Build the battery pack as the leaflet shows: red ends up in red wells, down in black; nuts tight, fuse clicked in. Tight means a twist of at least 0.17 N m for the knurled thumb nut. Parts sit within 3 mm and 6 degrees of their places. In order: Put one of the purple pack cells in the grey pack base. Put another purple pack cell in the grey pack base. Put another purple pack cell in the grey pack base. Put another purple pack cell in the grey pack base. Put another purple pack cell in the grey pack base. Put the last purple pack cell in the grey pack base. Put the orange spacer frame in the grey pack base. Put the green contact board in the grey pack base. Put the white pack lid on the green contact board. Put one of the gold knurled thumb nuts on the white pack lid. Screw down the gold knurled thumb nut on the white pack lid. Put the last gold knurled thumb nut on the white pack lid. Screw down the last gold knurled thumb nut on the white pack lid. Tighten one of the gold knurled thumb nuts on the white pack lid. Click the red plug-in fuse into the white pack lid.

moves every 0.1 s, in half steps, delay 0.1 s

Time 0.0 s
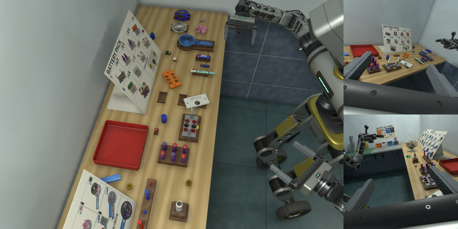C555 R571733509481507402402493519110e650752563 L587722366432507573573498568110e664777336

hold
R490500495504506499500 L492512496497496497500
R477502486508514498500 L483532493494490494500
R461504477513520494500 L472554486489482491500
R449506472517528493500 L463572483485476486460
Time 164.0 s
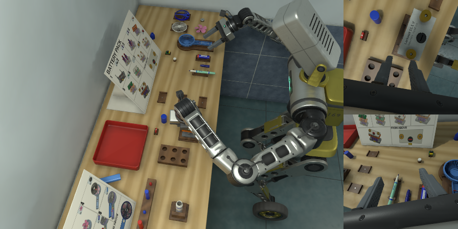C555 R539762537420557482478500598072e637774566 L510770425501595530600500496033e556738356

L461512464531498498500
L466512467527498500500
L475508474521498500500
L482504485515498500500
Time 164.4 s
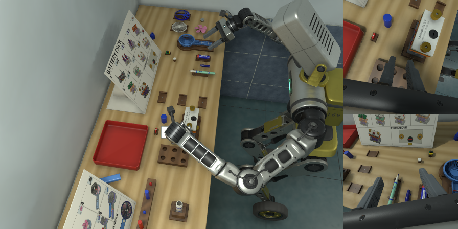C555 R539762537420557482478500598072e637774566 L501773416501584554600500498022e560743350

L491502492
hold
hold
hold
hold
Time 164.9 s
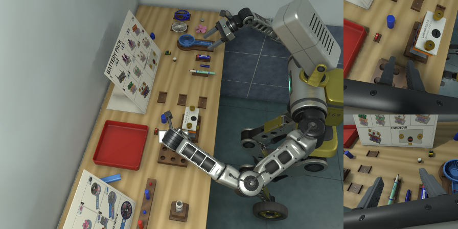C555 R539762537420557482478500598072e637774566 L500773415501582557600500498022e561744349

hold
L501500502
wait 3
B501500495
B506500481
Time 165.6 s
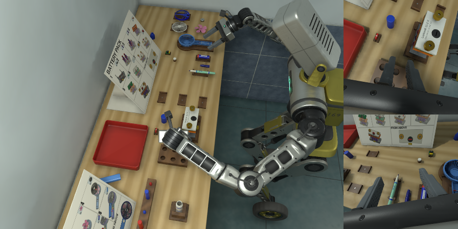C555 R539762538420557482478500598072e637774566 L500773415501582557600500498022e561744349

R501500502 B513500463
L499502504 B518499451
B519499449
B516499458
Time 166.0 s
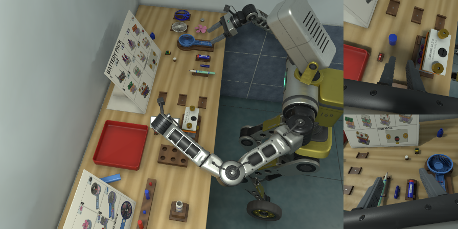C555 R543762548419557490487500599072e644774567 L493773430506582557599500489022e547744359

B509500475
hold
R499498498 L501498496
R499500498
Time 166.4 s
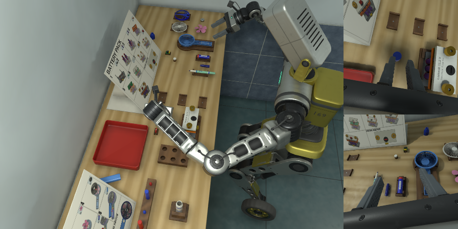C555 R548762557418557496496500600072e650774567 L488773444511582556598500481022e535744368

hold
hold
hold
L492516494506500498500
L484532488514498498500
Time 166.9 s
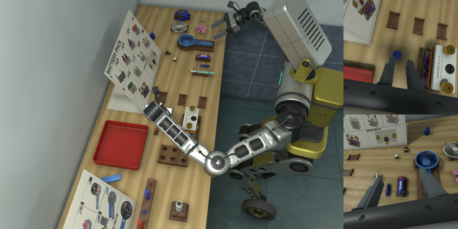C555 R548762557418557496496500600072e650774567 L488773443511582556598500481022e536744367

L476548483520496498500
L472558479524496496500
L473556481524498496500
L478548484520498498500
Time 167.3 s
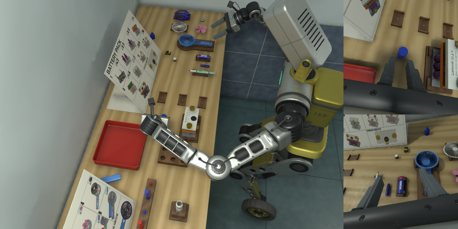C555 R548762557418557496496500600072e650774567 L484781440512575565598500482022e538751366

L484534488514498498500
L489522493508498498500
L494510496
L497504499503500501500
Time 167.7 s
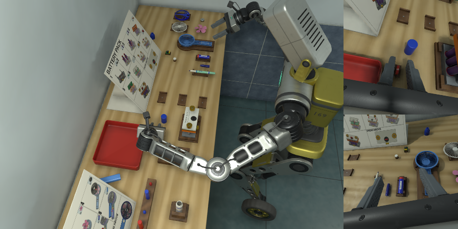C555 R548762557418557496496500600072e650774567 L479791437512565575599500484022e539756367

L500500500
hold
hold
hold
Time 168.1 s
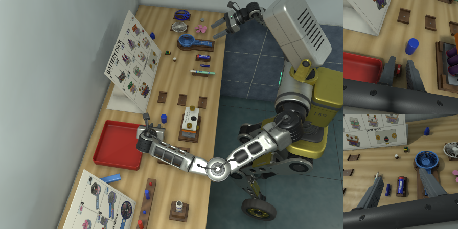C555 R548762557418557496496500600072e650774567 L479791437512564576599501484022e539756367

L500516500497500499500
L503532501
L503536501
L502526499
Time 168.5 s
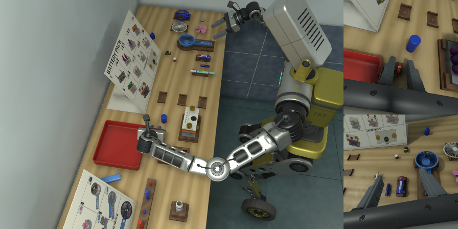C555 R548762557418557496496500600072e650774567 L479796437512565575599500484022e539757368

L500514500
hold
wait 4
L497498499
hold
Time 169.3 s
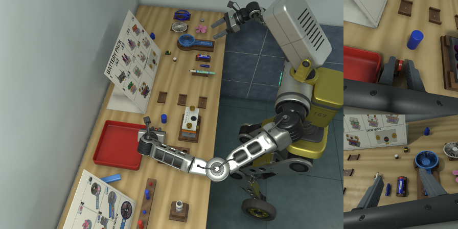C555 R548762557418557496496500600072e650774567 L479798437512565575599500484022e539759368

hold
hold
L500500500500500500478
hold
hold
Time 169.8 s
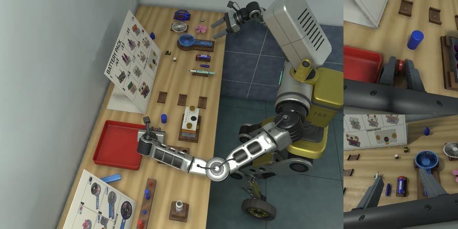C555 R548762557418557496496500600072e650774567 L479798437512565575599500484008e539758368

hold
L502486499
L504462499
L520442496
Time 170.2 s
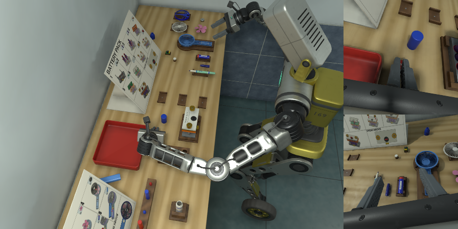C555 R548762557418557496496500600072e650774567 L479798437512565575599500484004e539758368

L551434490
L576436482
L587440478
L590444479
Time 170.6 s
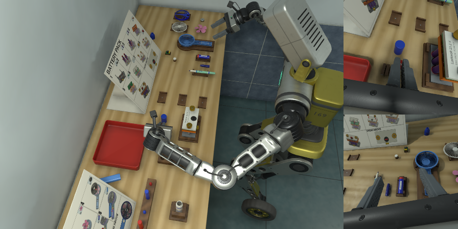C555 R548762557418557496496500600072e650774567 L489784435512565575599500484004e545754357

L592446479501502497500
L590454479
L586468481
L568488484
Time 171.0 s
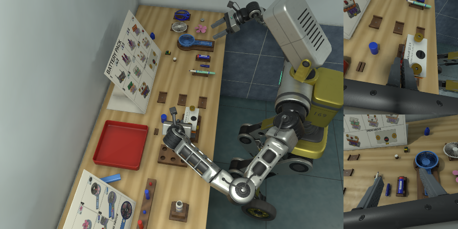C555 R548762557418557496496500600072e650774567 L508772430512565575599500484004e556747342

L541508489
L519516494500502500500
L506510498
hold
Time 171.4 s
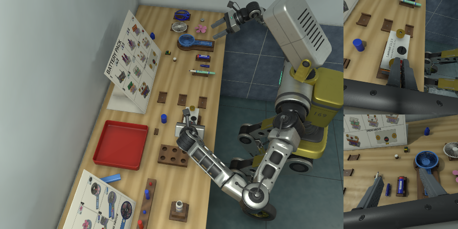C555 R548762557418557496496500600072e650774567 L519772428513565575599500483004e564742336

hold
L500500500
L501502510
L505506528
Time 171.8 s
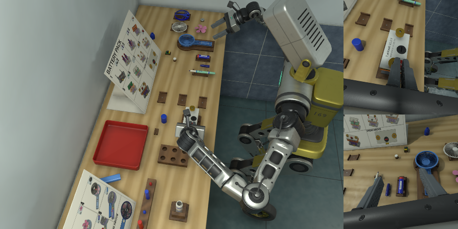C555 R548762557418557496496500600072e650774567 L519773428513565575599500483004e564743336

L508508544
L510510551
L509510548
L507508535e483508514
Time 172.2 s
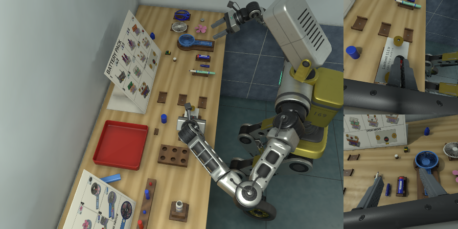C555 R548762557418557496496500600072e650774567 L521775437513565575599500483004e560746340

L505506522e490500507
L501510508
L500512500
L500512500
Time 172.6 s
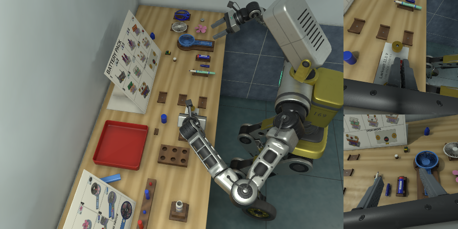C555 R548763557418557496496500600072e650774567 L521776441513565575599500483004e557747342

L500514500
L500516500
L499518498
L499520498
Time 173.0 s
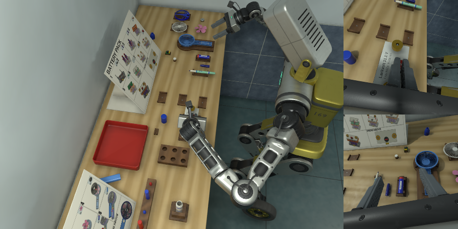C555 R548762557418557496496500600072e650774567 L521778441513564576599501483004e557747342

L500518500
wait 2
L499512498
L499506498
L500502500
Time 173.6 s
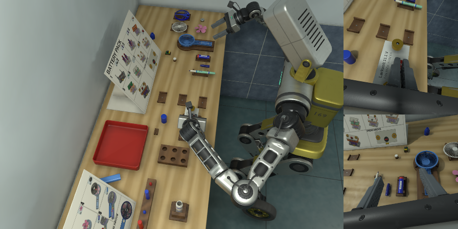C555 R548763557418557496496500600072e650774567 L521778441513564576599501483004e557748342

L500498500
hold
hold
L499496498500500500516
hold
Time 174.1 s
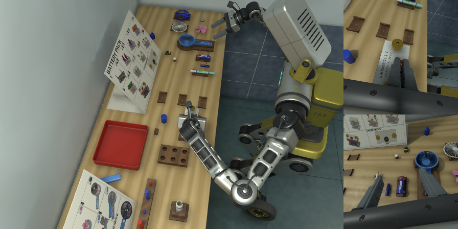C555 R548762557418557496496500600072e650774567 L521778441513565575599500483004e557748342

hold
hold
L500492500500498500500
L498474501500494500500
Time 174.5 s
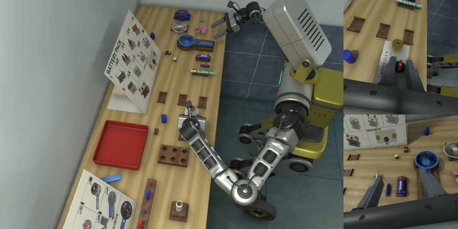C555 R548762557418557496496500600072e650774567 L521778441513565575599500483020e557747342

L496462499502484499500
L489462493504474499500
L481470485504466499500
L474476477503464501500
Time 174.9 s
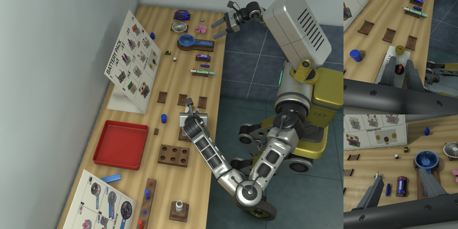C555 R548762557418557496496500600072e650774567 L519770440502563577600500498020e559745340

L472482473503464501500
L469484470504464501500
L469486468504464501500
L468486466503464501500
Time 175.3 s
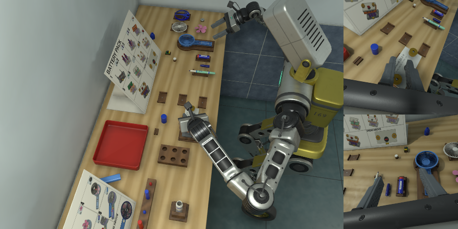C555 R548762557418557496496500600072e650774567 L513766434480561576597500525020e566740335

L468486466503464501500
L466486465503464501500
L467488464503464501500
L467488462503464503500
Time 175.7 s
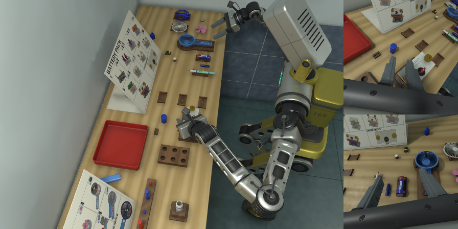C555 R548762557418557496496500600072e650774567 L506763426460560569586500550020e572736332

L469488464503466503500
L472490467503468501500
L477492474503474501500
L483494480500482500500
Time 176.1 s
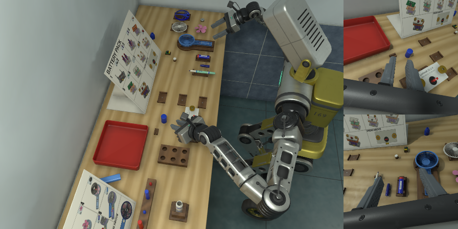C555 R548762557418557496496500600072e650774567 L500761420444558560573500568020e576733330

L490496489500490500500
hold
L499500498500498500500
hold
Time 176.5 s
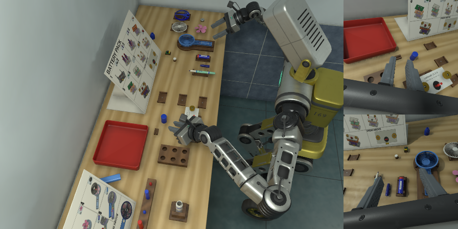C555 R548762557418557496496500600072e650774567 L498760417439557555567500575020e576733330

hold
hold
hold
hold
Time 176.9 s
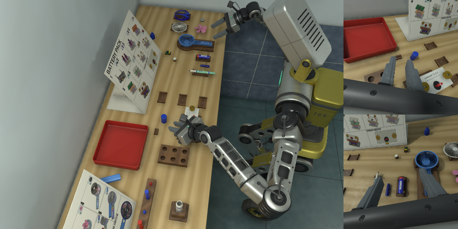C555 R548762557418557496496500600072e650774567 L498760417439557554566500575020e576733330

hold
hold
hold
hold
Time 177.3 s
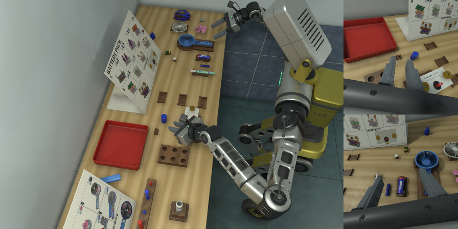C555 R548762557418557496496500600072e650774567 L498760417439557554566500575020e576733330

done
